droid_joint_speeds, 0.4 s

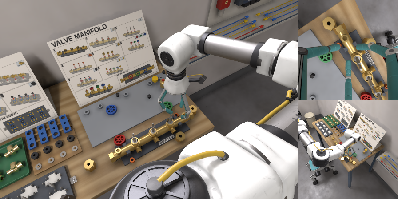R joints 62 83 -79 106 -101 81 78, 372 -440 96, -7 -8 -99, -60 80 -2, 42, tips 0 -28 199, 24 14 199, -23 14 199. Torso joints 511. Base. Camera 10 -193 769, 55 -20 -81, -38 -92 -3

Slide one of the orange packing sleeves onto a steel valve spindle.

[0.14, -0.10, -0.28, -0.25, -0.11, -0.07, -0.29, 0.49, 0.000, -0.043, 0.000, 0.038, 0.022, 0.000, -0.040, 0.022, 0.000, -0.002, 0.000, 0.000, 0.000]
